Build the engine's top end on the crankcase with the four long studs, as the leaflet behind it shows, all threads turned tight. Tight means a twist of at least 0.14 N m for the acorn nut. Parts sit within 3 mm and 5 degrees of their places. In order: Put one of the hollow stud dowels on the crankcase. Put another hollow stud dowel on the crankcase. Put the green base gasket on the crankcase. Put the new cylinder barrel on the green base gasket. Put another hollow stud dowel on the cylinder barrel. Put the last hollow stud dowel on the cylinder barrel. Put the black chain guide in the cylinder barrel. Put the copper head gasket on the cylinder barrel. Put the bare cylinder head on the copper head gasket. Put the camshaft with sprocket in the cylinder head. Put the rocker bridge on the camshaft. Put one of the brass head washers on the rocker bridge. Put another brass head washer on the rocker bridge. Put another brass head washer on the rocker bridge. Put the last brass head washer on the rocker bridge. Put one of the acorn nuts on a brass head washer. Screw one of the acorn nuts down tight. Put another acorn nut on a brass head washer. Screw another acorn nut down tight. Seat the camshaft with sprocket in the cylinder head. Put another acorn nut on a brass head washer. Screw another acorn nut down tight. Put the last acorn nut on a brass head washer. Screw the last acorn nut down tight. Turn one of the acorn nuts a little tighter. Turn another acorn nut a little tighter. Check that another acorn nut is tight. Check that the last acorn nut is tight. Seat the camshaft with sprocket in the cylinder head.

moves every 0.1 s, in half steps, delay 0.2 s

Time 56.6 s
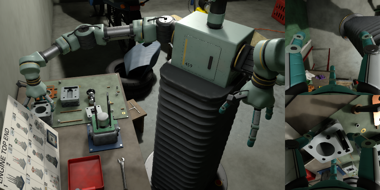C540 R384724495500600500573500568093t500442646i542524647m454532647e439649537 L583646399500600500422500563142t500582647i571459647m429459647e650610391

R504472500
R510442503i472486492m534465488
R517406510i473486493m533466489
R534376521t500532496m533466488
R552368531
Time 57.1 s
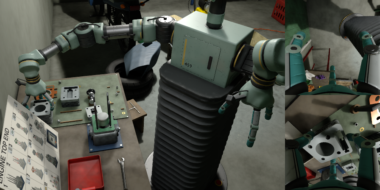C540 R384720495500600500573499568093t500441646i541524647m452530647e439648538 L583647399500600500422500563142t500582647i571459647m429459647e650610391

R568374534i476485494m535466488
R582384535
R591392531i478486494m535466488
R598398526
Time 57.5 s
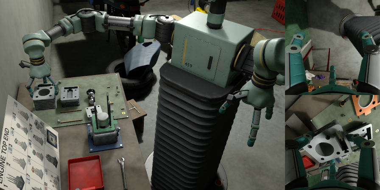C540 R393698500499600500573500568093t500441646i540524647m450529647e440637552 L584646399500600500422500563142t500582647i571459647m429459647e650610391

R604404518
R609406509i480486495m534466488
R612410499
R615414487
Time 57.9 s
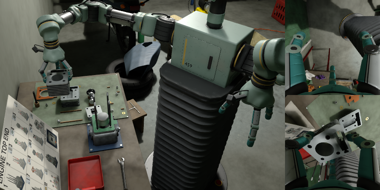C540 R411681505499600500573500568093t500441646i540524647m450529647e443631566 L583646399500600500422500563142t500582647i571459647m429459647e650610391

R616420474t499533496i481487496m534465488
R615426459
R613434444t499533496i483488496
R609442430
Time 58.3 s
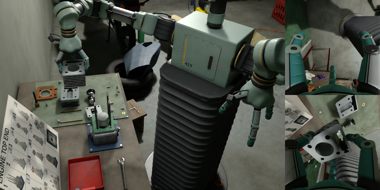C540 R431667502499600500573500568093t500441646i540524647m450528647e445627570 L583646399500600500422500563142t500582647i571459647m429459647e650610391

R603454417t499533496i484488496m533464488
R594466405
R580484406
R563502414t499533496i486488497
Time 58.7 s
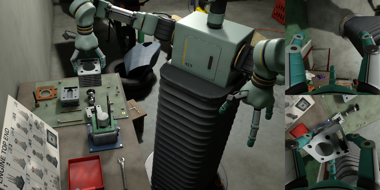C540 R450658489499600501573500568093t500440646i540524647m450528647e443621558 L583646399500600500422500563142t500582647i571459647m429459647e650610391

R542516437
R522522464
R507518488
R502508501t499533496i487489497m534464487
